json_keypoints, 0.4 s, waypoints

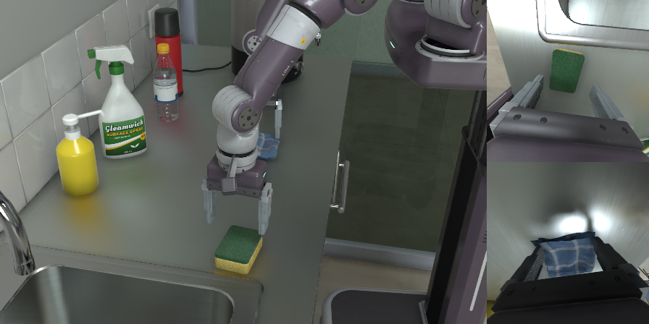R 448 25 20, -3 25 -97, -100 -2 3, 94. L 454 474 76, 0 -2 -100, 97 -23 1, 90. Camera 373 1332 709, 7 -86 -51, -100 -9 1
{"right": {"points": [451.7, -4.9, 136.0, 504.7, 26.6, 18.3, 390.8, 24.4, 21.6]}, "left": {"points": [454.4, 476.7, 196.3, 507.7, 461.3, 76.6, 401.0, 486.7, 76.0]}}

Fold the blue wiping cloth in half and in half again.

{"right": {"points": [451.8, -6.7, 132.1, 503.5, 25.6, 14.1, 389.6, 23.2, 18.6]}, "left": {"points": [454.6, 478.6, 191.3, 508.1, 464.1, 71.6, 401.4, 489.4, 71.1]}}
